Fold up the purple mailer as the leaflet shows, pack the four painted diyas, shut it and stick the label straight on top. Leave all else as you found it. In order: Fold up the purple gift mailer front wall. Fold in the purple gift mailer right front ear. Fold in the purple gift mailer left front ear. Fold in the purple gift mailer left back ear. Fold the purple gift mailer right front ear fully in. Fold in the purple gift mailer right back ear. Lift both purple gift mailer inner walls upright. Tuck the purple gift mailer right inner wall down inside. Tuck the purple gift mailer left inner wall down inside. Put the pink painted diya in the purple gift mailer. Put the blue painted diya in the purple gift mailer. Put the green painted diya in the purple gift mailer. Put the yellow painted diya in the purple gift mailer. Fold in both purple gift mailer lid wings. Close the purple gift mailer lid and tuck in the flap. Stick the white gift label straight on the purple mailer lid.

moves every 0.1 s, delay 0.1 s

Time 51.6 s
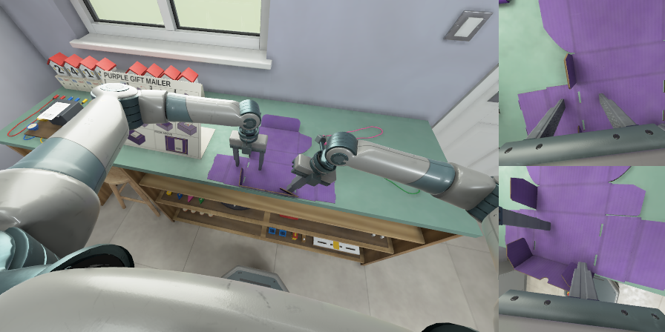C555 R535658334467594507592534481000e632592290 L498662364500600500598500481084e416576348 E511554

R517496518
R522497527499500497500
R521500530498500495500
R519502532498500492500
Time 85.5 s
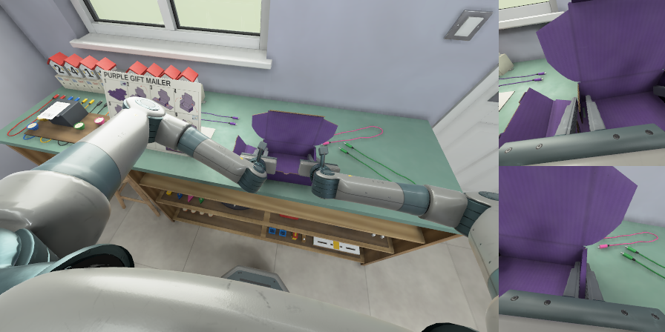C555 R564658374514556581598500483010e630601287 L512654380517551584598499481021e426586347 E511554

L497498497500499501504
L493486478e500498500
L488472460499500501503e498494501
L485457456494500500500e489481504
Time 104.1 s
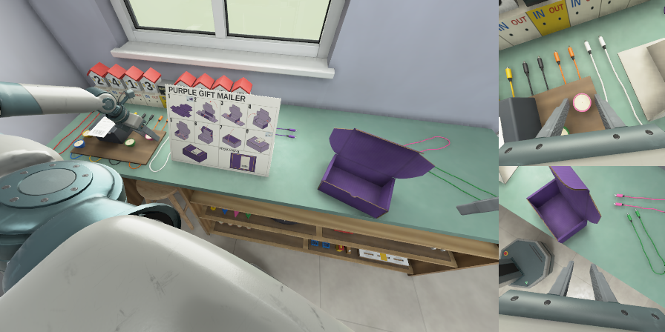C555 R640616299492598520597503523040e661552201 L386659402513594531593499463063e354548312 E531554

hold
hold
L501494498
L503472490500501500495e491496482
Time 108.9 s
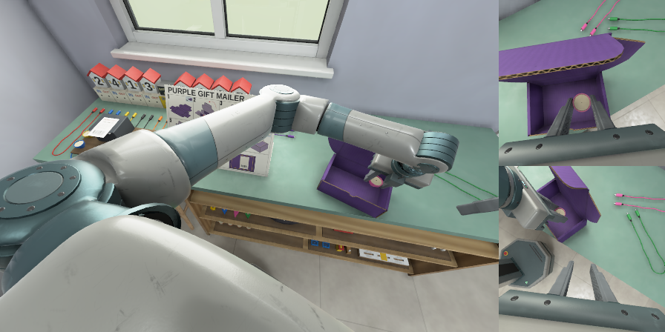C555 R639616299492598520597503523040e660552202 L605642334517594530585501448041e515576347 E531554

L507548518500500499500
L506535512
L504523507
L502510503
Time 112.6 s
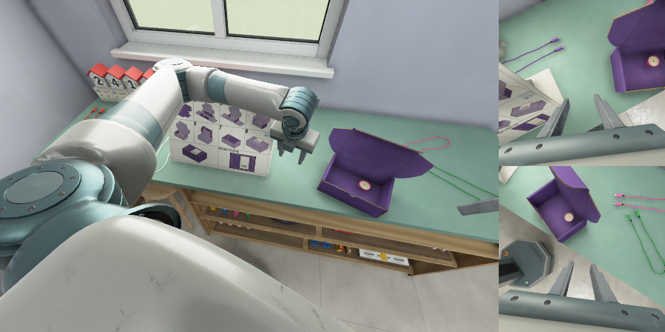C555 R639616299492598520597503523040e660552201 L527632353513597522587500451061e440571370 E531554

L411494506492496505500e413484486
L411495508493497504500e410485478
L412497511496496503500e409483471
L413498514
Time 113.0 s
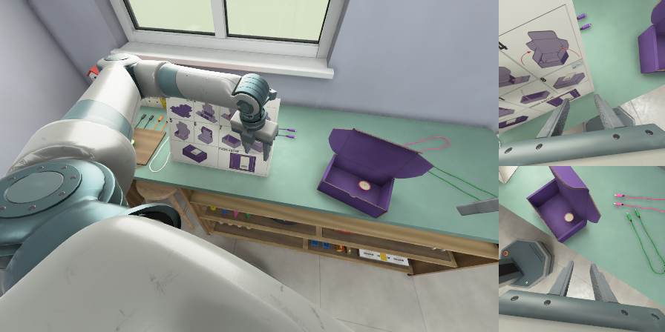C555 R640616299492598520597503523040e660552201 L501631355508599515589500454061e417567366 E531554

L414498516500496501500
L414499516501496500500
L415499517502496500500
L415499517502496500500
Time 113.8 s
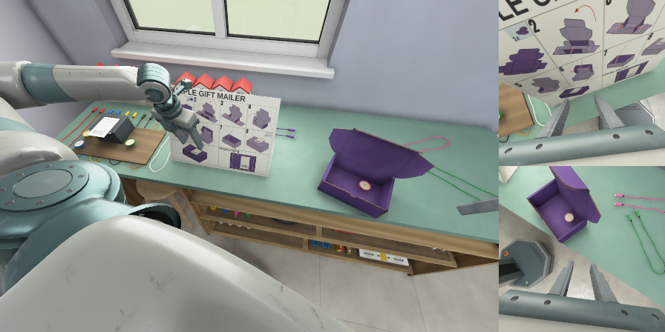C555 R640616299492598520597503523040e661552202 L443631366507598517592500462061e362552327 E531554

L416499517502496500500e470480440
L415499517502496499500e476483443
L415499516502496499500e482484450
L415500514503496500500e486487455
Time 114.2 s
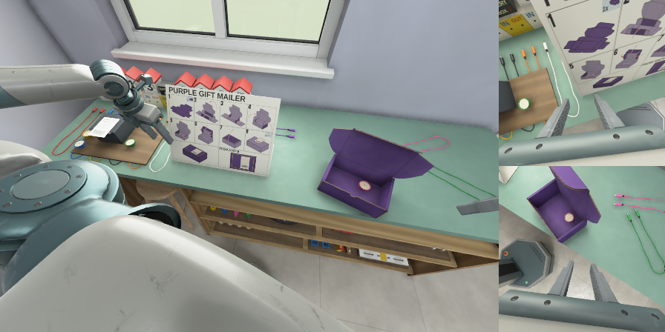C555 R640616299492598520597503523040e661552202 L414631372507598519594500466061e351544304 E531554

L415500512504496500500
L415500511504496500500
L414500510504496500500e493495468
L414500509504496500500
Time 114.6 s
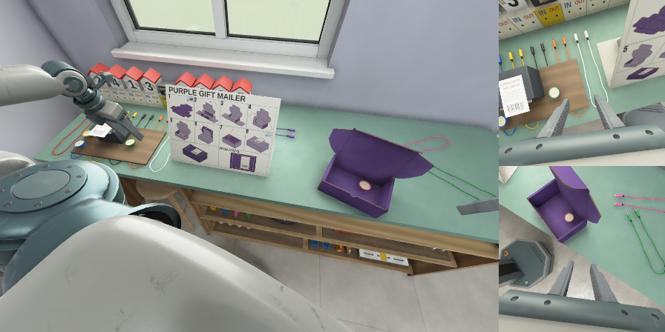C555 R640616299492598520597503523040e661552202 L384631377507597523595500470061e347539289 E531554

L414501509504496500500
L415501509504496499500
L415501509505496500500e498510494
L415501509505496500500e498517498
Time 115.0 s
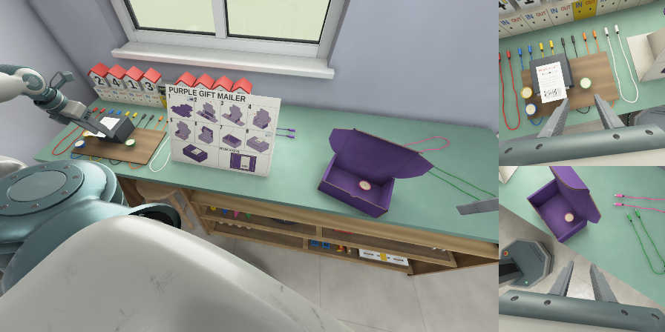C555 R640616299492598520597503523040e661552202 L351632380508596528597499475061e345540281 E531554

L415501509505496500500
L417503509504496500500
L425513508503497500500
L437525507
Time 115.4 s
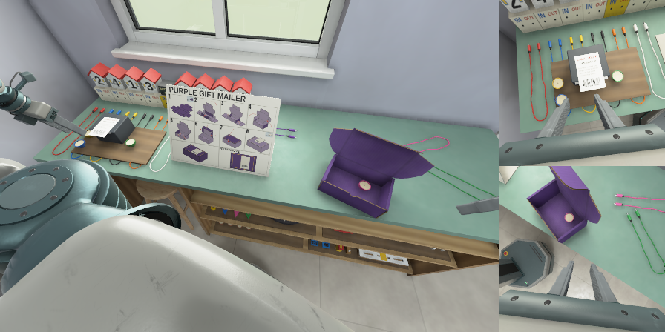C555 R640616299492598520597503523040e661552202 L325633383508594532598499479061e345545282 E531554

L455532505501499501500
L471532503501499501500
L485522501
hold
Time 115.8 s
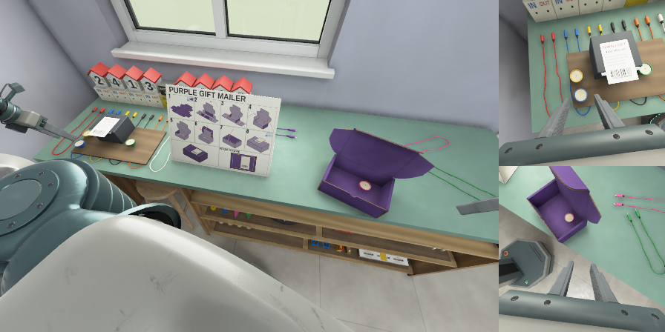C555 R640616299492598520597503523040e661552202 L309644384508594534598499480061e347555293 E531554

hold
hold
hold
hold
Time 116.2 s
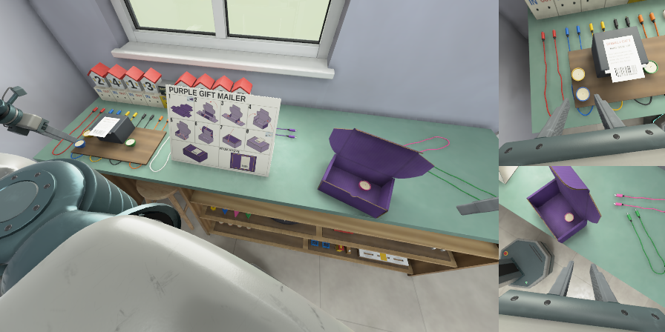C555 R640616299492598520597503523040e661552202 L309645385507594534598500480061e347555293 E531554

L500499499
L501505501
L505522508
L508535514
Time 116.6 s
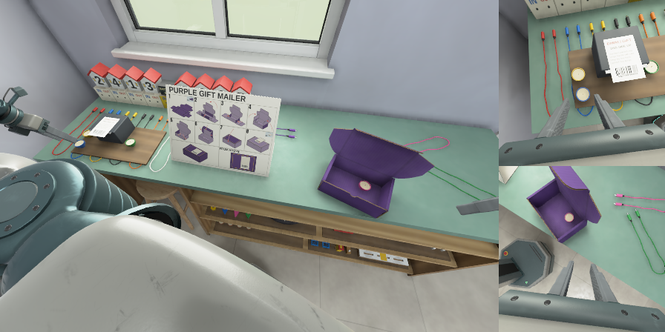C555 R640616299492598520597503523040e661552202 L309646385507594534598500480061e348555294 E531554

L506537515
L503527511
L501513504
L500504500500500501476
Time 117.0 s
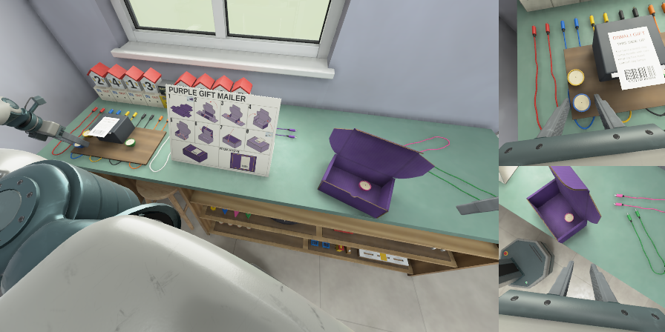C555 R640616299492598520597503523040e661552201 L311659390507594534598500480061e351561303 E531554

hold
hold
hold
L502493498500500500496
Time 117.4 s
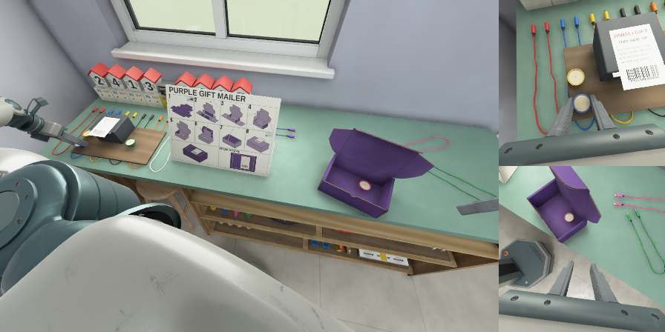C555 R640616299492598520597503523040e661552202 L311659390506594534598500480041e351561303 E531554

L505479494
L507464491e489485474
L508454489
L512445488
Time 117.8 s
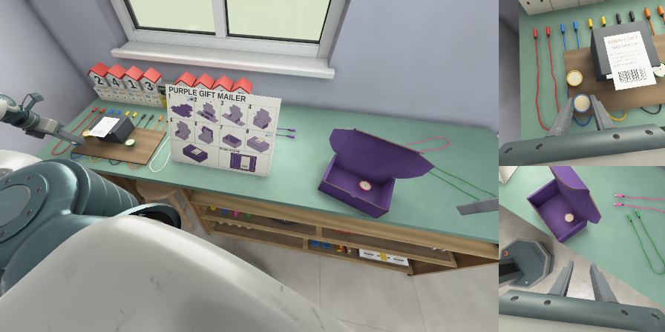C555 R640616299492598520597503523040e661552202 L312652388506594534598501481041e349558299 E531554

L518439486
L532445486499501500500
L548459486498502500500
L565477487497503500500
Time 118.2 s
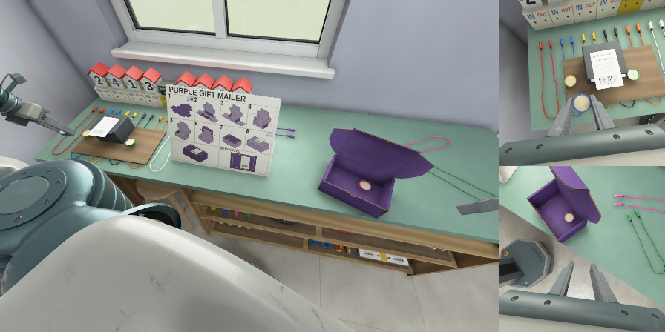C555 R640615299492598520597503523040e661552202 L320633384506594533598501480041e346549286 E531554

L576491488497504500500
L582498489496504500500e500486493
L585501489496505499500e501489501
L585501488496504499500e501494505
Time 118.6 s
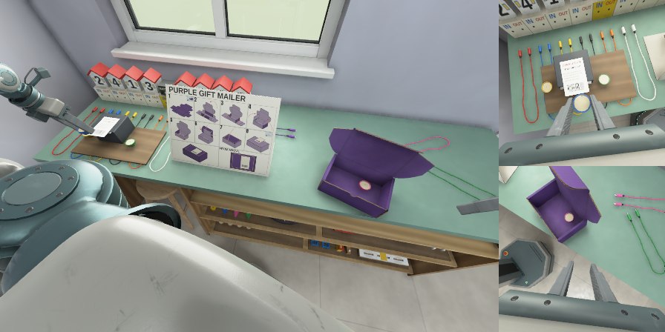C555 R640615299492598520597503523040e661552202 L349629381506596529597502476041e345540280 E531554

L585501488496504500500
L585502488496504500500
L584502489496504500500
L584501489496504500500e506506531
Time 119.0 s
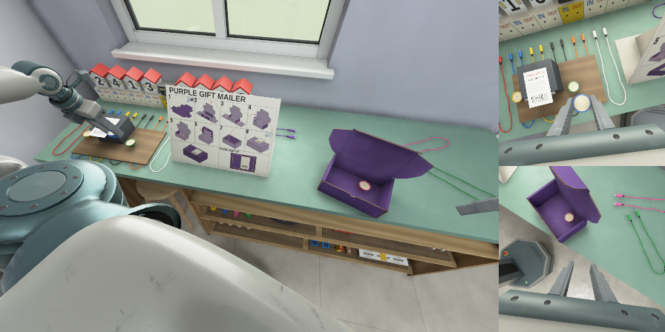C555 R640616299492598520597503523040e661553202 L374630378506597525596501472041e346539283 E531554

L583500488496504500500
L583500487496504500500
L582500485497504500500
L582500483498504500500
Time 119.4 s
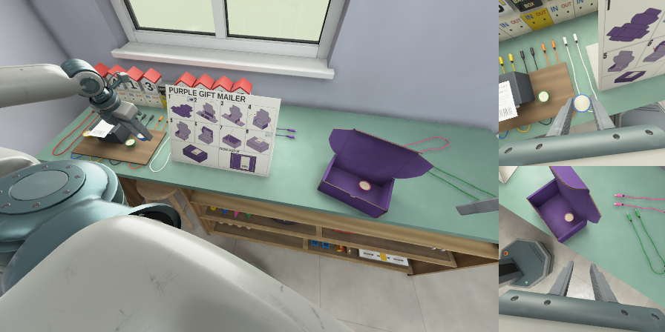C555 R640616299492598520597503523040e661553202 L403631374506598520595501468041e348541294 E531554

L582499482498504500500
L582499482498504500500
L581499481498504500500
L581500481498504500500
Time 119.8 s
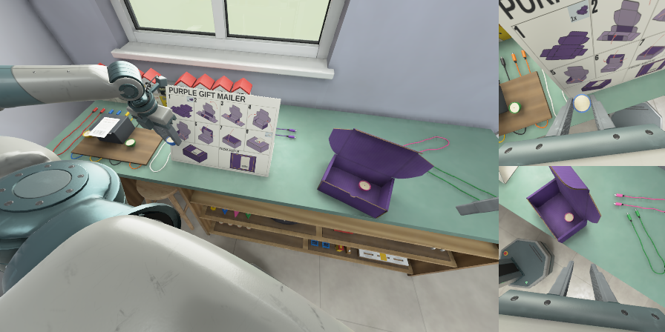C555 R640616299492598520597503523040e661552202 L431631369506598518593501463041e354546312 E531554

L581499481498504500500
L582499481
L582499482499503500500e565526568
L582499482499504500500e575521566
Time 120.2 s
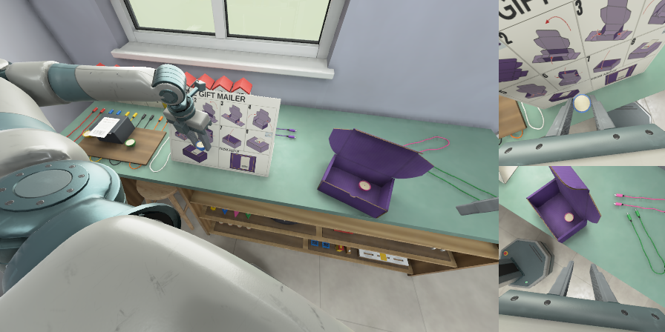C555 R640616299492598520597503523040e661552202 L459631363506599515591500460041e369555335 E531554

L581499481499504501500e580520561
L581499481498504501500e586518555
L581499482498503500500e589517546
L582501485500503499500e590509539
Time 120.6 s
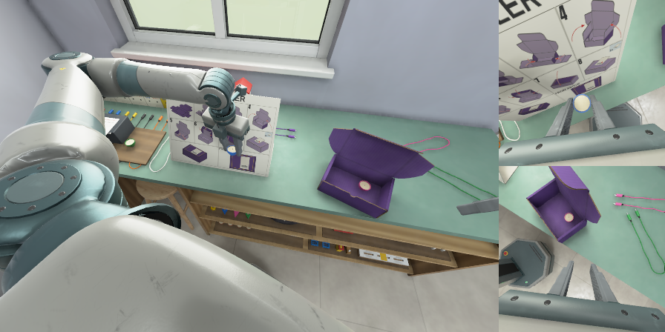C555 R640616299492598520597503523040e660552201 L487630357506599513590501455041e395562357 E531554

L582502487503503497500
L583503490506504496500
L583504492507504495500
L583504494508503495500
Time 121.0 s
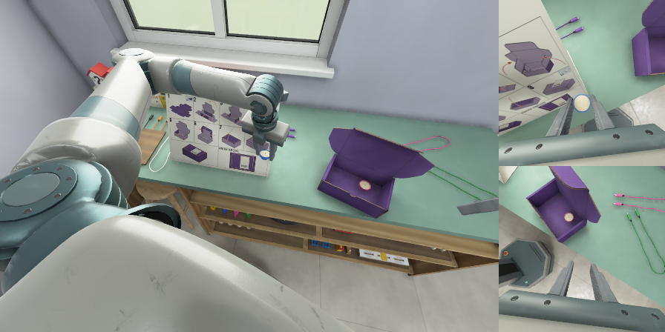C555 R640615299492598520597503523040e660552201 L516631354508598516588501452041e426566369 E531554

L583505495508503494500e581510502
L583505494508503494500e579508497
L583505493508503494500e577507492
L582506489506503496500
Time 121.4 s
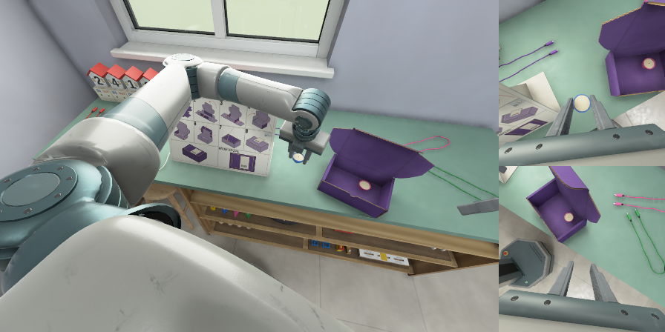C555 R639616299492598520597503523040e660552201 L545633352514596525586500449041e455569371 E531554

L580507485504502497500
L576508481
L571509479e569507474
L559507481e556504476
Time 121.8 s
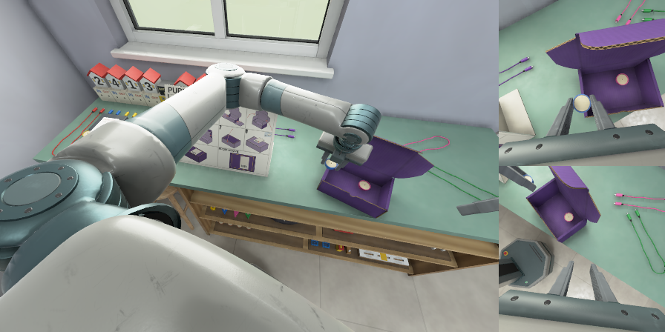C555 R639616299492598520597503523040e660552201 L573636347517594529585501447041e482572365 E531554

L545505485
L526502492
L511501497
hold
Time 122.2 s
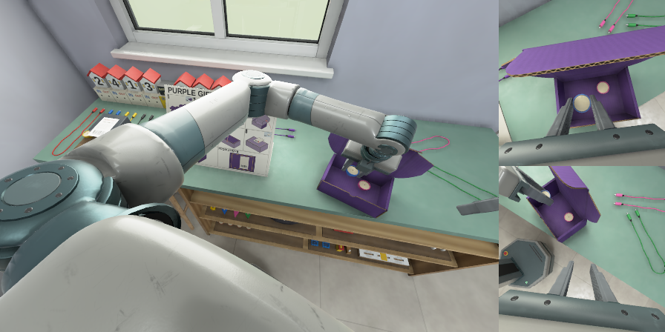C555 R639616299492598520597503523040e659552202 L588638342517594529585501447041e498573358 E531554

L499499500
hold
L499500500
L501517506
L504538514500499500500
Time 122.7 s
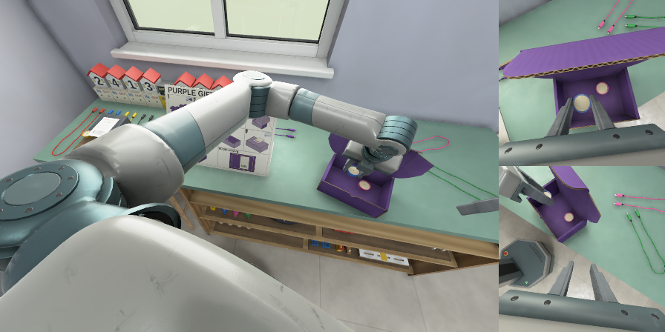C555 R639616299492598520597503523040e660552201 L589639342518594529585500447041e499574358 E531554

L506551518
L507550517e502525491
L506538513501500499500
L504525509
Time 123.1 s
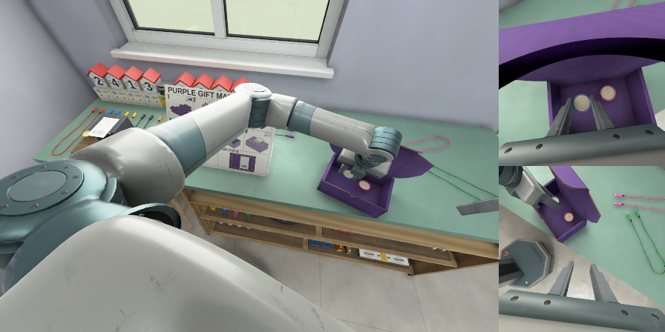C555 R639616299492598520597503523040e660552201 L591653347517594529585500448041e499581355 E531554

L501513504
L500505502
hold
L499499500
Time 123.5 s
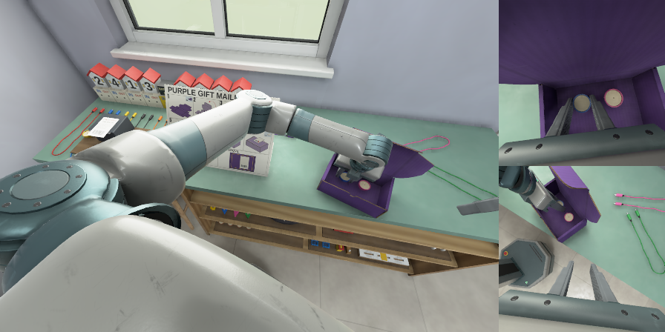C555 R639616299492598520597503523040e660552201 L592660350518594529585500448041e499585354 E531554

hold
L499499499500500500516
hold
hold
